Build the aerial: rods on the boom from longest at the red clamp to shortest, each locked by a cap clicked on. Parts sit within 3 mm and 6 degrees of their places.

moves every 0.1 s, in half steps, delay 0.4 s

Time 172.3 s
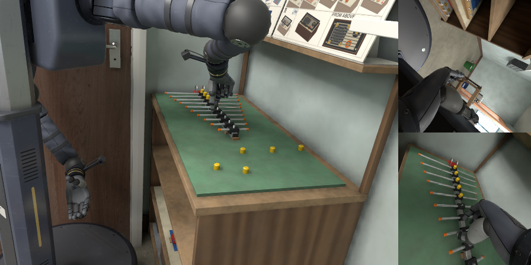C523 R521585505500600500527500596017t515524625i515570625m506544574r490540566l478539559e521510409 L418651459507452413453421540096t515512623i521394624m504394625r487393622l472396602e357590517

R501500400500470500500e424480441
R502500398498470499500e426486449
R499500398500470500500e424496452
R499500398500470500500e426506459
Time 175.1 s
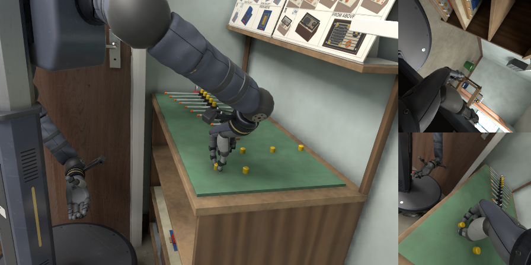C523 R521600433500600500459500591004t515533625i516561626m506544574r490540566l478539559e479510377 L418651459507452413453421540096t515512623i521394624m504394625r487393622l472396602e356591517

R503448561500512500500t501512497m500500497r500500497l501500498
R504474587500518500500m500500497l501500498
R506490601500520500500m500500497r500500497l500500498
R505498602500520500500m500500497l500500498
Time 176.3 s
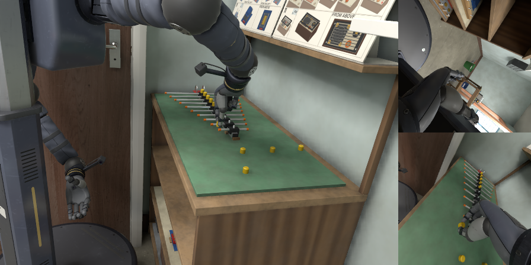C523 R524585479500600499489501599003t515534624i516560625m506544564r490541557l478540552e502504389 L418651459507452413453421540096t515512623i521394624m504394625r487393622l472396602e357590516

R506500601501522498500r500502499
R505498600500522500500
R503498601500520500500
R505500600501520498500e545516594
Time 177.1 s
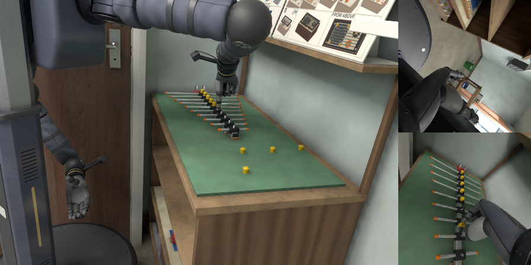C523 R526585526500600500520500598004t515534624i516560625m506545563r490543556l478541551e529513423 L418651459507452413453421540096t515512623i521394624m504394625r487393622l472396602e357590516

R499512504
R498504499502502501500
hold
hold
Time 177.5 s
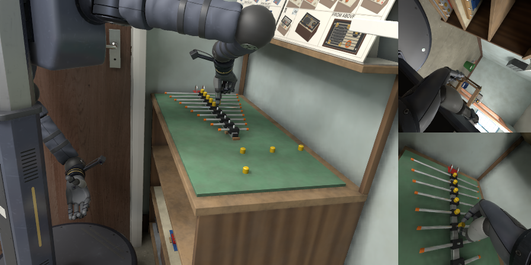C523 R527588535500600500526500596004t515534624i516560625m506545563r490543556l478541551e533515435 L418651459507452413453421540096t515512623i521394624m504394625r487393622l472396602e357590516

hold
R500502500
R500504500
R498506499
R498508499
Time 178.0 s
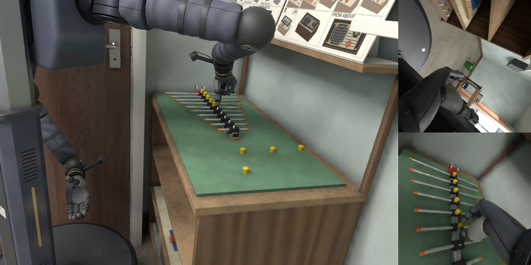C523 R527589535499600500527500596004t515534624i516560625m506545563r490543556l478541551e533515435 L418651459507452413453421540096t515512623i521394624m504394625r487393622l472396602e357590516

R500508500
R500508500
R500508500
R500508500
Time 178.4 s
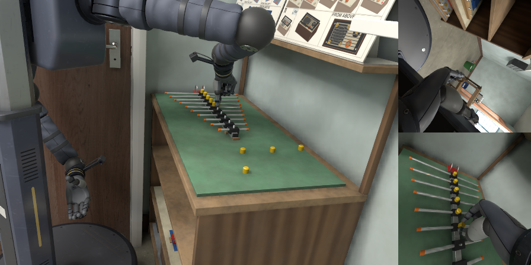C523 R526590535499600500527500596004t515534624i516560625m506545563r490543556l478541551e533516436 L418651459507452413453421540096t515512623i521394624m504394625r487393622l472396602e357590516

hold
R499502502
hold
R500500500
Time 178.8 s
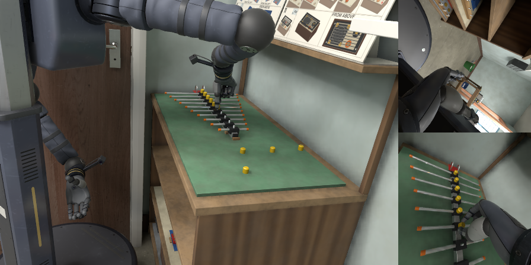C523 R527592535499600500527500596004t515534624i516560625m506545563r490543556l478541551e533516436 L418651459507452413453421540096t515512623i521394624m504394625r487393622l472396602e357590516

Rt501509497i501492498
Rt500503499i500497499
R500498500t500499500i500501500
Rt500498500i500502500
R500498500t500497500i500503500
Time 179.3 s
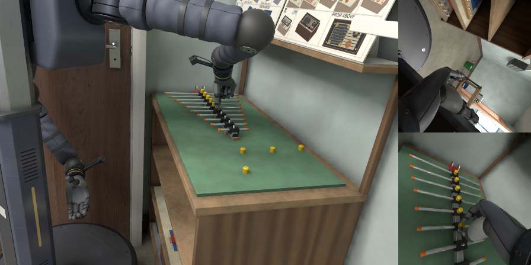C523 R526592535499600500527500596004t515534624i516560625m506545563r490543556l478541551e533516436 L418651459507452413453421540096t515512623i521394624m504394625r487393622l472396602e357590516

R500494500t500496500i500503500
R500490500t500496500m500500501r500499501l500500501
R498484499m500498504r500498504l500499504
R498478496i499501500m500499504l501497504
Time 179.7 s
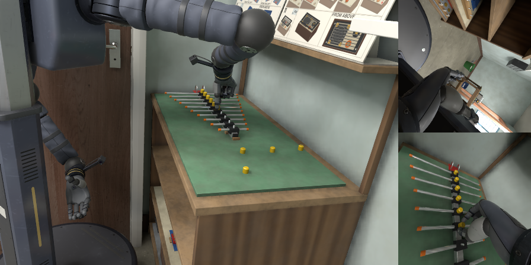C523 R527592535499600500527500596007t515532624i516562625m506545563r490543556l478541551e533516436 L418651459507452413453421540096t515512623i521394624m504394625r487393622l472396602e357590516

R497482483m500499507r500498506l501498505
R497492470m500500505r500500504l500500503
R499500474m500500503r500500504l500500503
R499504487m500500502
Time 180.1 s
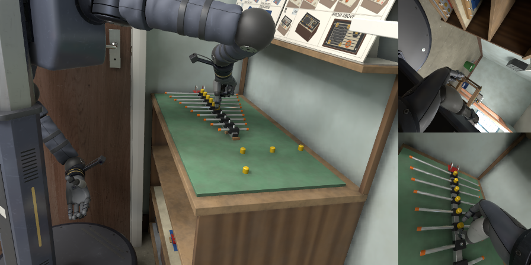C523 R526589534500600501527500596011t515528624i516565625m506544566r490541559l478540554e532515435 L418651459507452413453421540096t515512623i521394624m504394625r487393622l472396602e357590516

R501514496m500500502r500500502l501500502
R498524499r500500502
R500534500m500500502
R498550496497500500500i500502501r500499501l500500501
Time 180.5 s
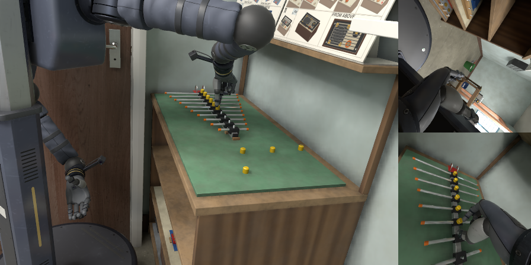C523 R526588530500600501527500596012t515528624i515565625m507543571r490541564l478539558e531515430 L418651458507452412453421539096t515512623i521394624m504394625r487393622l472396602e357590516

R497550493i499506502
R497548490i499508503
Ri499510503
Ri498512504
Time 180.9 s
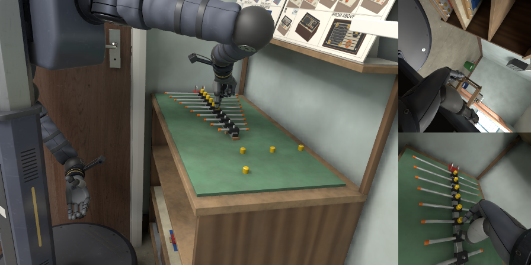C523 R526590531501600503527497596009t515528624i516560623m507543573r490541566l479539559e531516431 L417651458507452412453421539096t515512623i521394624m504394625r487393622l472396602e357590516

R497542488t500497500i498517504
R497518490i498519504
R500494490i498520504
R507482490493504503500i499518503
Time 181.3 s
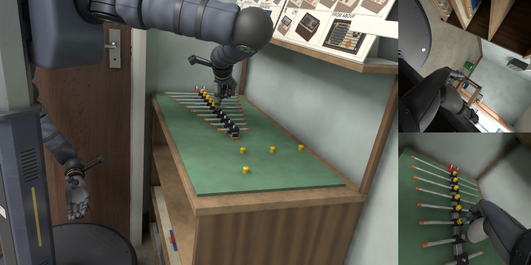C523 R526590531501600505527495596009t515528624i516559623m507543574r490540566l479539560e531516431 L417651458507452412453421539096t515512623i521394624m504394625r487393622l472396602e357590516

R517476487497508500500i499510501m500500501
R535480466498518499500i500494499
R554488445498528499500i501489498
R567496435500534500500
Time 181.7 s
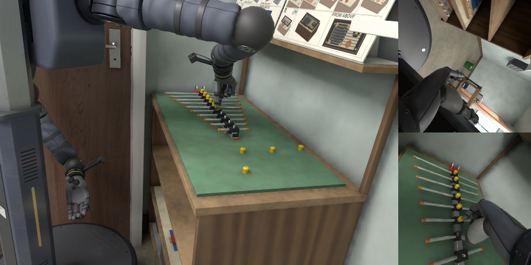C523 R527588529500600501528499596021t515525624i514579627m507543574r490540566l479539560e531515429 L418651459507452413453421540096t515512623i521394624m504394625r487393622l472396602e357591516

R574500432500536500500
R574500432500538500500
R571500433500538500500i500499500
R571500433500536500500
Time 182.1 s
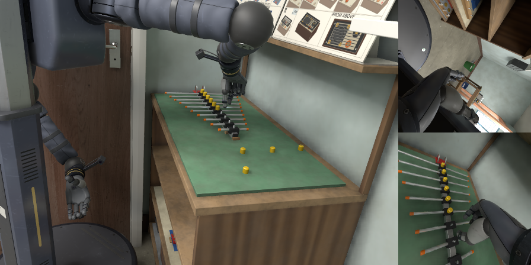C523 R537585519500600500546500589017t515525624i515571625m507543574r490540566l479539560e527512420 L418651458507452413453421540096t515512623i521394624m504394625r487393622l472396602e357590516

R572500431498536499500
R572500431498536499500
R574500432500538500500
R572500434500538500500
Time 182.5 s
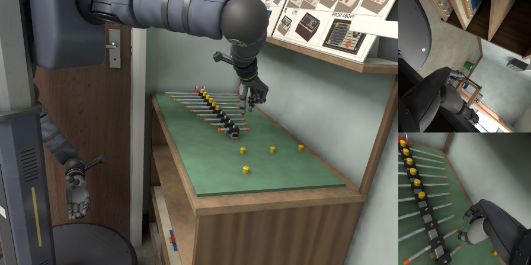C523 R553585504500600501568500573017t515525624i515570625m507543574r490540566l479539560e522510411 L418651459507452413453421540096t515512623i521394624m504394625r487393622l472396602e357590516

R571500433500536500500
R574502432498536499500
R574506435498536499500
R569520456500526500500
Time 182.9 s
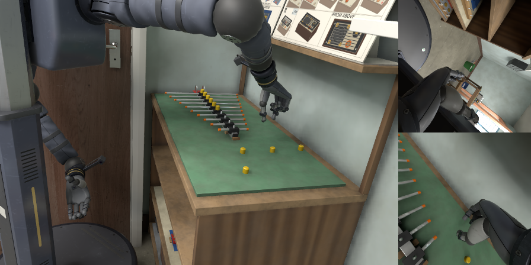C523 R571585487500600501588500548017t515525624i515569625m507543574r490540566l479539560e519508406 L418651459507452413453421540096t515512623i521394624m504394625r487393622l472396602e357590516

R559534476500516500500
R539534491498508499500
R516526499
R502514501
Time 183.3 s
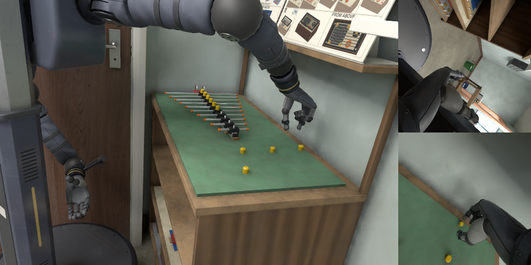C523 R584587475500600501596500528017t515525624i515569625m507543574r490540566l479539560e519508406 L418651459507452412453421539096t515512623i521394624m504394625r487393622l472396602e357590516

hold
hold
hold
hold
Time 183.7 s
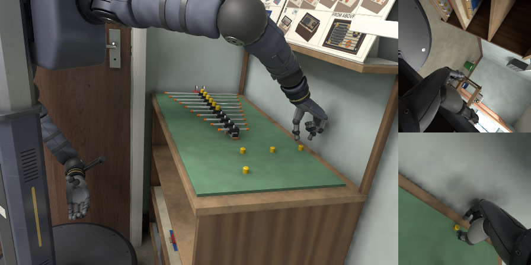C523 R590593474500600500597500525017t515525624i515569625m507543574r490540566l479539560e522510410 L418651459507452413453421540096t515512623i521394624m504394625r487393622l472396602e357590516

hold
hold
R500498503
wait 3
R498518499500502500500t500505500i500496500
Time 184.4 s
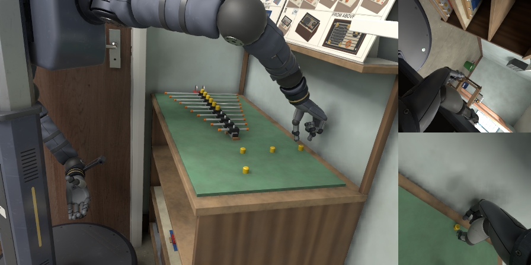C523 R590593474500600500597500525017t515525624i515569625m507543574r490540566l479539560e522510410 L418651459507452413453421540096t515512623i521394624m504394625r487393622l472396602e357590516

R498536499
R499536502t500505500i500495500
R499524502t500504500i500495500
R498510499t500504500i500495500
R498502499t500504500i500495500
